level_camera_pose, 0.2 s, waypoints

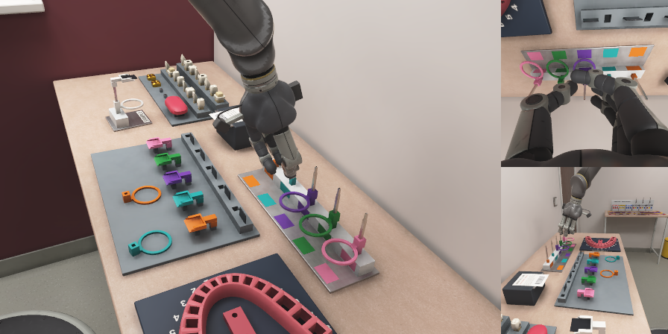R 85 443 682, 31 95 10, -34 1 94, 24, tips 0 -25 176, 30 -12 158, 0 23 178, -30 24 178. Base. Camera 1463, 2 56 83, 100 -4 0
R521611421531595510466501594024t500500500i500500500m500500500r500500500 B500500500

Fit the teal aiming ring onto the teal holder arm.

R510613417522598500476505597024r500499499 B501500501
